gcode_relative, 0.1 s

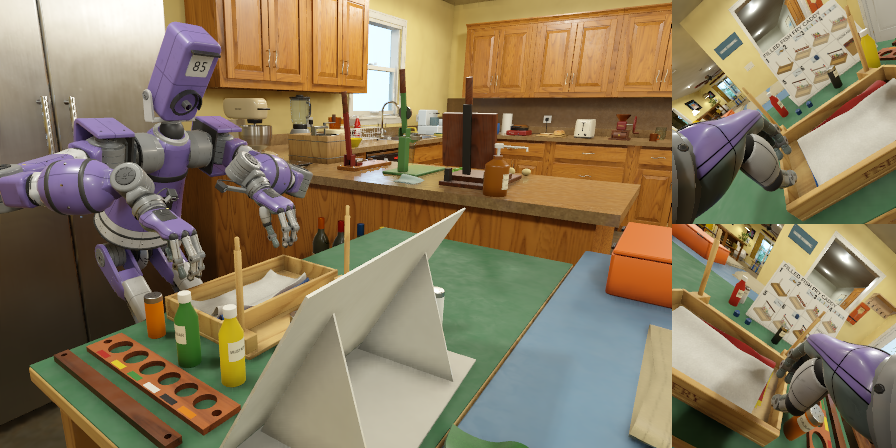R 602 -294 100, 23 0 -97, 97 1 23, 25, tips 15 27 124, 24 67 125, 6 67 125, -10 40 66. L 597 -27 99, 23 1 -97, -97 -1 -23, 24, tips 15 -27 125, 24 -66 125, 6 -66 125, -10 -40 66. Base. Camera 1345 -764 424, -60 76 -26, 79 62 1

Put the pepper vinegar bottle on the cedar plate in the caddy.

T1 G91 G1 X0.2 Y-0.1 Z1.3 A0.1 B0.4 C0.0 S24.6
T2 G91 G1 X-0.4 Y0.1 Z1.1 A0.0 B0.0 C0.0 S24.6
